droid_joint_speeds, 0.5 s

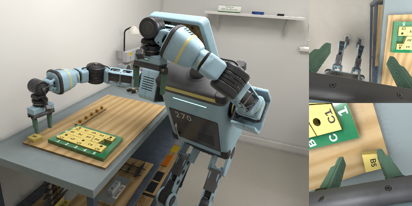R joints -48 119 72 62 -81 87 84, 561 -557 920, 0 1 -100, 100 10 0, 62. L joints 150 1 -73 69 -65 115 -102, 431 -35 1225, 1 0 -100, 0 -100 0, 110. Torso joints 380. Base. Camera 1132 492 1513, -76 -54 -37, -60 80 6

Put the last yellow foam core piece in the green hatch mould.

[-0.16, 0.27, -0.01, -0.69, 0.13, -0.03, -0.39, 0.44, 0.00, 0.00, 0.00, 0.00, 0.00, 0.00, 0.00, 0.00, 0.000, 0.000, 0.000, 0.000]
